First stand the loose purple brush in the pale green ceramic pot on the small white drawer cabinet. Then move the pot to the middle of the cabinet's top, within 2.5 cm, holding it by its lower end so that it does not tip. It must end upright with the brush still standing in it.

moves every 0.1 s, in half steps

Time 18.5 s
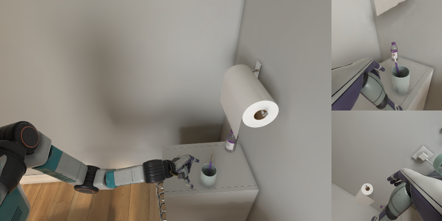C539 R523618279502494600600504499093t515490622i521603619m504605623r487605619l472602598e432636186 L520692379556583495469515406065t515510622i516397619m507464587r492469578l482468571e411691374

L495520517480476486500e487502499
L496520516480478486500e490502505
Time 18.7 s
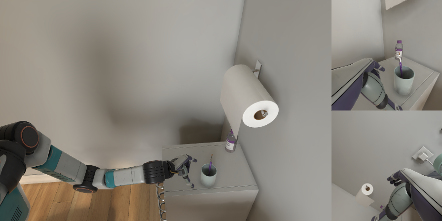C539 R523617280502494600600504499093t515490622i521603619m504605623r487605619l472602598e432636186 L519694381561579494479508403065t515510622i516397619m507464587r492469578l482468571e410691374

L498516514486482489500e495502509
L499512513490486493500e496502502
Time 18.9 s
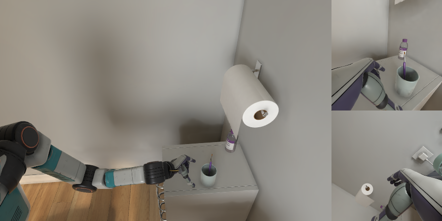C539 R523618280502494600600504499093t515490622i521603619m504605623r487605619l472602598e432636186 L519696383565576494487503401065t515510622i516397619m507464587r492469578l482468571e409691375

L500506508494492495500
L500502503497496497500
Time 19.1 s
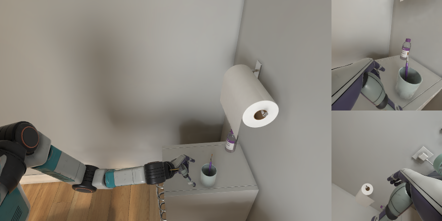C539 R523617279502494600600504499093t515490622i521603619m504605623r487605619l472602598e432636186 L519697384566575494490501401065t515510622i516397619m507464587r492469578l482468571e409692374

hold
hold
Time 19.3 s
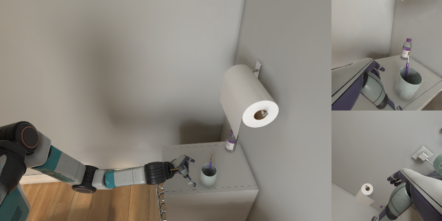C539 R523617279502494600600504499093t515490622i521603619m504605623r487605619l472602598e432636186 L519697384567574494491500400065t515510622i516397619m507464587r492469578l482468571e409692374

hold
Li501500500m499498504
Li504500500m498486520
Li506500501m498463534
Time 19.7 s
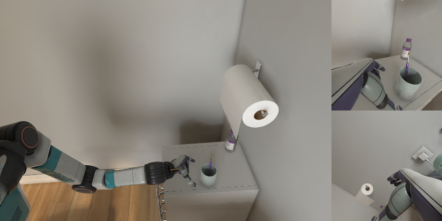C539 R523617279502494600600504499093t515490622i521603619m504605623r487605619l472602598e432636186 L519697384567574494491500400066t515510622i517397619m506461593r492469578l482468571e409692374

Li506500500m500443531
Li504500500m501450517
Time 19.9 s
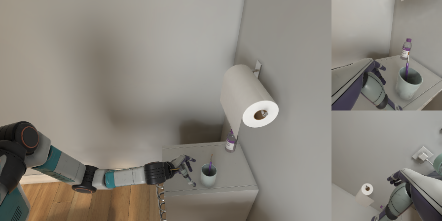C539 R523617279502494600600504499093t515490622i521603619m504605623r487605619l472602598e432636186 L519697384567574494491500400081t515510622i521396619m504432619r492469578l482468571e409692374

Lm502467503
Li501500500m501482499
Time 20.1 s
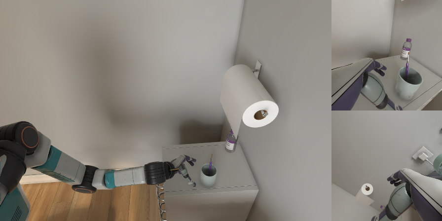C539 R523617279502494600600504499093t515490622i521603619m504605623r487605619l472602598e432636186 L520697384567574494491500400093t515510622i523396619m506404623r492469578l482468571e409692374

hold
L500500500t500499499i500501500m500496500
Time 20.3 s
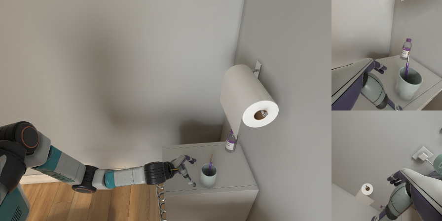C539 R523617279502494600600504499093t515490622i521603619m504605623r487605619l472602598e432636186 L520697384567574494491500400093t515510622i523396619m506396623r492469578l482468571e409692374

L508508500t500499500
L518514498t500499500m500503500
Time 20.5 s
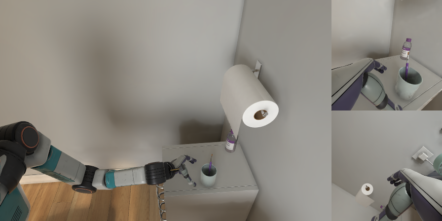C539 R523617279502494600600504499093t515490622i521603619m504605623r487605619l472602598e432636186 L520698384567574494491500400093t515509622i523397619m506395623r492469578l482468571e409692374

L528522496t500496500i500503501m500505500
L535526495t500495500
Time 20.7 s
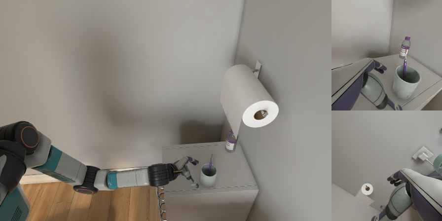C539 R523617279502494600600504499093t515490622i521603619m504605623r487605619l472602598e432636186 L523700383567574494491500400093t515508622i523398619m506398623r492469578l482468571e411691373

L537524496e529488508
L534518496e529484522
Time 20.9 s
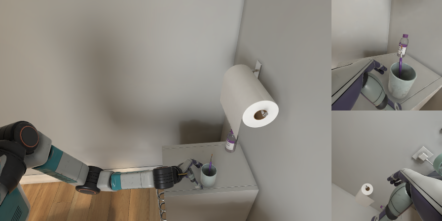C539 R523618279502494600600504499093t515490622i521603619m504605623r487605619l472602598e432636186 L528703383567574494491500400089t515504622i523400620m506400623r492469578l482468571e415690373

L527512501e525486515
L521506498t500498500i500496499m500502500
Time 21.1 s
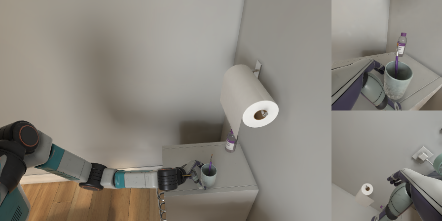C539 R523617280502494600600504499093t515490622i521603619m504605623r487605619l472602598e432636186 L531705383567574494491500400089t515504622i523400620m506400623r492469578l482468571e417688375

L516504498t500495500m500506500
L511502500t500495501i500499500m500504501l500500499
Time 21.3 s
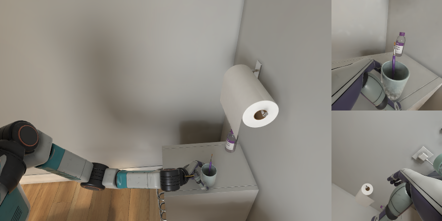C539 R523617279502494600600504499093t515490622i521603619m504605623r487605619l472602598e432636186 L533705382567574494491500400087t516502622i523397619m506402623r492469578l482468571e419688374

L506500500t499499500i500501500m500502500l500499500
Lt499499500i500504501m500501500
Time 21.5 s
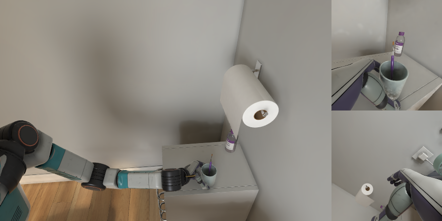C539 R523617279502494600600504499093t515490622i521603619m504605623r487605619l472602598e432636186 L534706382567574494491500400083t515500623i523398620m506405623r492469578l482468570e420687374

Li500504502l501500501
Lt500497500i500505502m500503500
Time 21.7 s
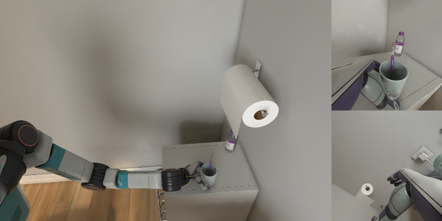C539 R523617279502494600600504499093t515490622i521603619m504605623r487605619l472602598e432636186 L534706382567574494491500400082t515500622i523400620m506405623r492469578l482467570e420687374

Lt500494500i500507502m500506500
Lt500491500i500509502m500509500
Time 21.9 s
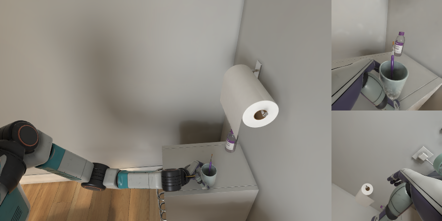C539 R523617279502494600600504499093t515490622i521603619m504605623r487605619l472602598e432636186 L534706382567574494491500400079t515499622i523402621m506406623r492469578l482468571e420687374

Lt500490500i500510502m500511500
Lt500492500i500511501m500511500
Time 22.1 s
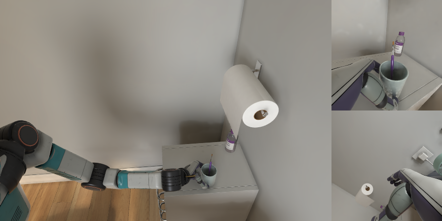C539 R523617279502494600600504499093t515490622i521603619m504605623r487605619l472602598e432636186 L534706382567574494491500400065t515492622i523410623m506414623r492469578l482468571e420687374

Lt500504500i500511500m500511500
Lt500508500i500510500m500505500
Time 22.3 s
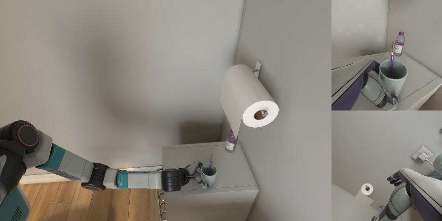C539 R523618279502494600600504499093t515490622i521603619m504605623r487605619l472602598e432636186 L534706382567574494491500400058t515491622i523416623m506419623r492469578l482468571e420687374

Lt500499500i500497500m500501500
Lt500490499i500498500m500502499r500501496l501500497
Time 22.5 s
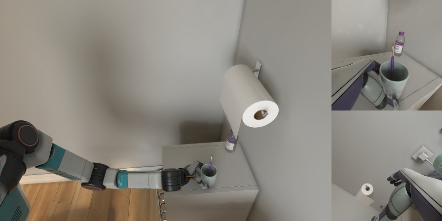C539 R523617279502494600600504499093t515490622i521603619m504605623r487605619l472602598e432636186 L534706382567574494491500400060t515496622i523420623m506422623r492469578l482468571e420687374

Lt501480498i500504500m500507498l502501496
Lr500501496
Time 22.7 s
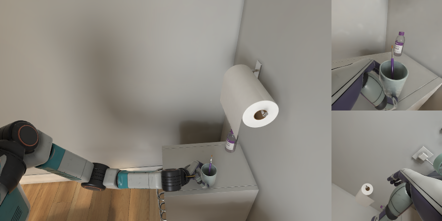C539 R523618279502494600600504499093t515490622i521603619m504605623r487605619l472602598e432636186 L534706382567574494491500400056t515490622i523417623m506420623r492469576l482468568e420687374

Lt501485498i500509500m500512498r500501496l502501496
Lm500512498r500501496l501501496
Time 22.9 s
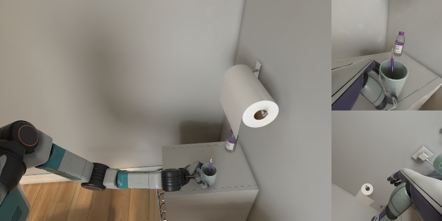C539 R523617279502494600600504499093t515490622i521603619m504605623r487605619l472602598e432636186 L534706382567574494491500400055t515490622i524418623m506421623r492470574l483469565e420687374

L500498500r500501496l501501496
Lt501484498i499507500r500501496l501501496
Lr500501496l501500497
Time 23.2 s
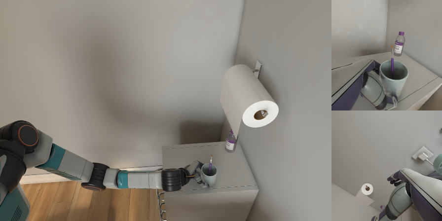C539 R523617279502494600600504499093t515490622i521603619m504605623r487605619l472602598e432636186 L534706382567574494491500400055t516490623i524418623m506422623r492471571l484470562e420687374

hold
L499496501r500501496l500500498
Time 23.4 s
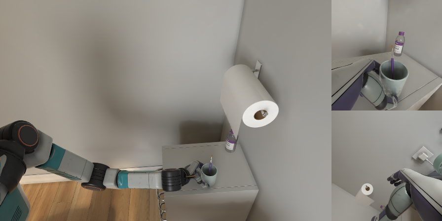C539 R523617279502494600600504499093t515490622i521603619m504605623r487605619l472602598e432636186 L534706382567574494491500400055t516490623i523418623m506422623r492471569l484470560e420687374

L500486511
L501474525t500484497r500501496l500499498
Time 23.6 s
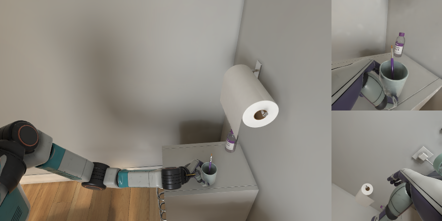C539 R523618279502494600600504499093t515490622i521603619m504605623r487605619l472602598e432636186 L534705383567574494491500400055t516490623i523418623m506422623r492472567l483470559e420687374

L503474547
L503482561
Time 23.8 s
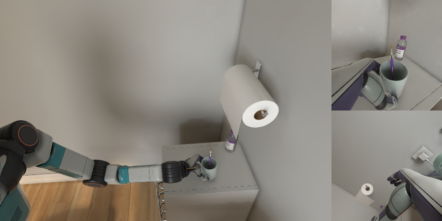C539 R523617279502494600600504499093t515490622i521603619m504605623r487605619l472602598e432636186 L534701390567574494491500400054t515489623i523418623m506422623r492472566l483469558e420686377

L502492559r499499498l501499499e500488535
L502500551
